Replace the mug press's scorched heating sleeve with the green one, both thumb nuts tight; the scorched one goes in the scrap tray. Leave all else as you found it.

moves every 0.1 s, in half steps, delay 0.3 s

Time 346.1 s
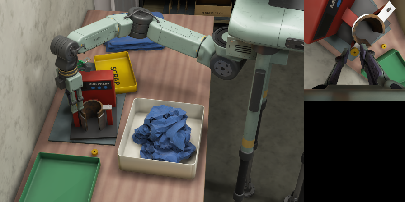C544 R421812575500600500553500415031e479771642

R500500500500622500500
R500500500500620500500
R502500500500622500500
R502498500500620500500
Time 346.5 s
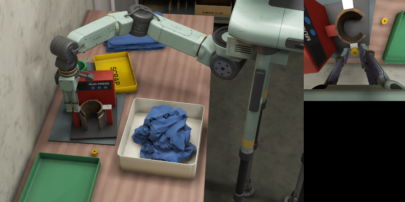C544 R421812575500600500469500405031e479769642

R500500500500620500500
R500500500500620500500
R500500500500620500500
R500500500500622500500
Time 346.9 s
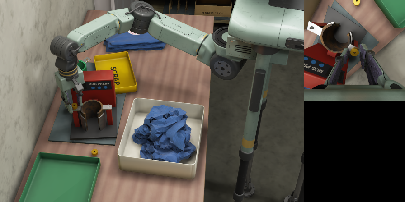C544 R421811575500600500406500465031e480765642

R500500500500622500500
R500500500500622502500
R500498500500620502500
R500500500500620500500e506486498
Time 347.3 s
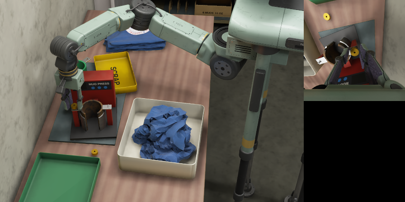C544 R421812575500600500414500551031e482761641

R500500500498622500500e500498500
R498500500498618500500
R498500500500620500500e498504500
R500500498500620500500
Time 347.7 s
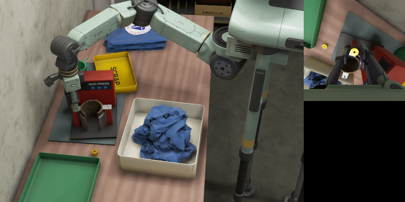C544 R421812575500600500486500599031e483758641

R500502498500624500500e502496498
R500498502500622500500e498506500
R500498500500620500500
R500500500500618500500
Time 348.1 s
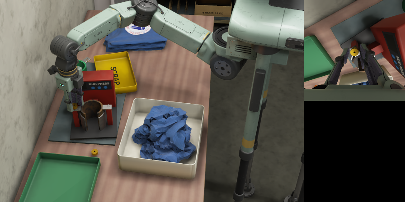C544 R421812575500600500576500565031e483757641

R500500500500622500500
R500500500500594500487
R500500500500546500500
hold
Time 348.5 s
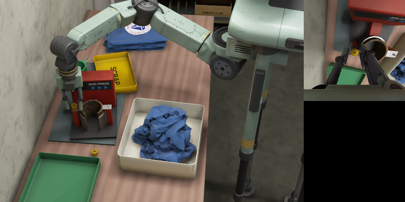C544 R421811575500600500600500493031e484754640

hold
hold
hold
R500500500500472500496
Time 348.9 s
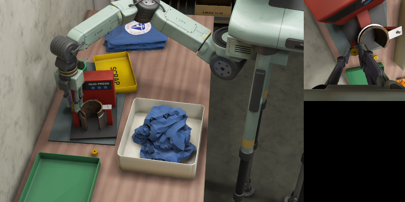C544 R421811575500600500592501462021e484753639

R500500500500426500500e492524508
R500500500500392500500
R502500500500382498500
R502500500500378498500
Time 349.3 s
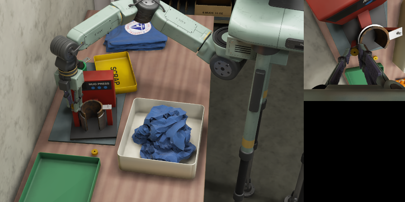C544 R421811575500600500597501476021e484755640

R502500500500380500500
R500500500500382500500
R500500500500380500500
R500500502500378500500
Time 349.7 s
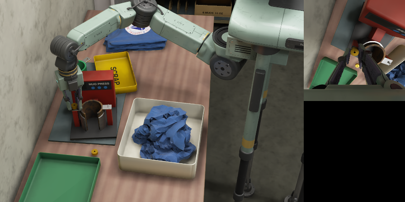C544 R421811575500600500580500559021e482760641

R500500502500380500500
R500500502500380500500
R500500502500378500500
R500500500500380500500
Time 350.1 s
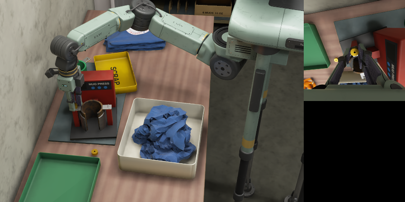C544 R421811575500600500505500600021e481765642

R500500502500378500500
R500500502500380500500
R500500502500380502500
R500500500500380502500e502494502
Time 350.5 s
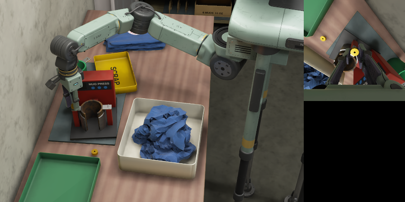C544 R421811575500600500418500557021e480768642

R498500500500380500500
R498500500500380500500
R498500500500380500500
R500500500500378500500e500496498
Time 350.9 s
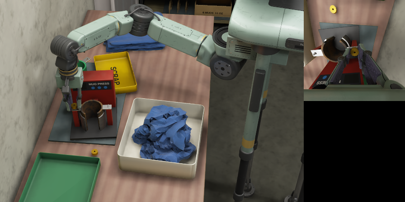C544 R421811575500600500401500483021e479769642

R500500500500378502500e504486502
R500500500500378502500
R500500500500380500500
R500500500500380500500
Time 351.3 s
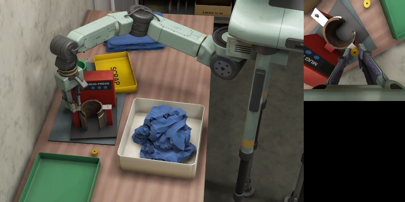C544 R421811575500600500451500413021e480768642

R500500498500378500500
R500500498500406500500
R500500500500454500500
R500500500500486500500
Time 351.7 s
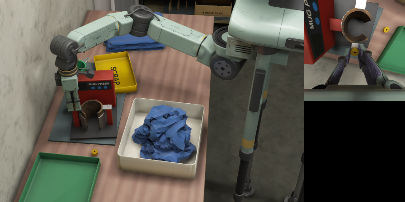C544 R421811575500600500537500407021e479771642

hold
hold
R500500500500500500510
hold
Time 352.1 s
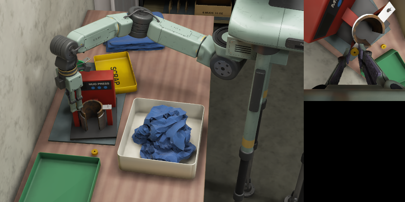C544 R421811575500600500565500424021e479771642

hold
hold
R500500500500528500500
R500500500500574500500
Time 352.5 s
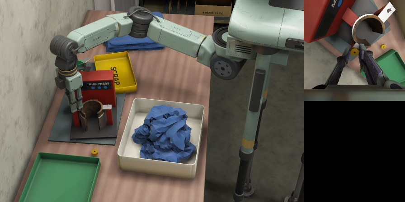C544 R421811575500600500565500424031e479771642

R500500500500608500500
R500500500500620500500
R502500500500622500500
R502500500500620500500
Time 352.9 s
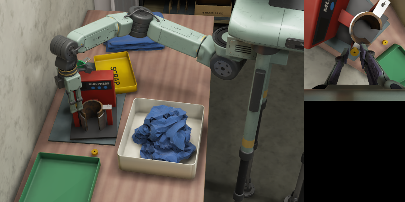C544 R421811575500600500524500403031e479770642

R500500502500622500500
R500500500500622500500
R500500500498620500500
R500500500498622500500
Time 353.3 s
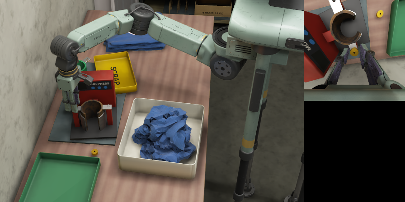C544 R421811575500600500448500415031e480767642

R500498500500620500500
R500500500500618500500
R500500498500620500500
R500500500500624500500
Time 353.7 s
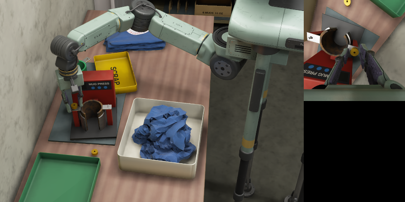C544 R421811575500600500401500487031e481763642

R500498500498620500500
R500500500498620500500
R500500500500622500500e500498498
R500500498500618500500
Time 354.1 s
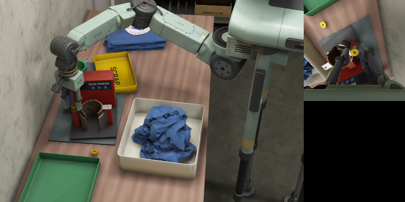C544 R421811575500600500427500569031e483758641

R500500500500620500500e498506500
R500500502500620500500e498504502
R500502500500622500500
R500500500500620500500e500502500
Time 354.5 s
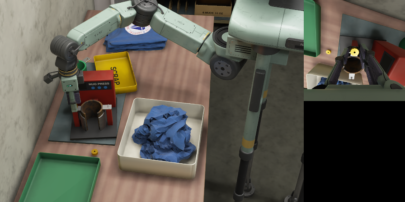C544 R421811575500600500507500600031e483757641

R500498498500620500500
R498500500500622500500e502494498
R500500500500622500500e498504502
R500500500498620500500
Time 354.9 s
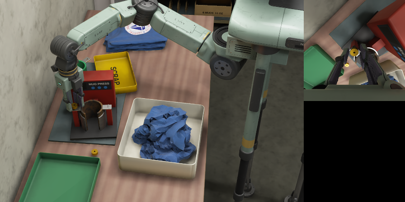C544 R421811575500600500582500557031e483757641

R500502502500596500487
R500500502500548500500
R500498500500512500500
hold
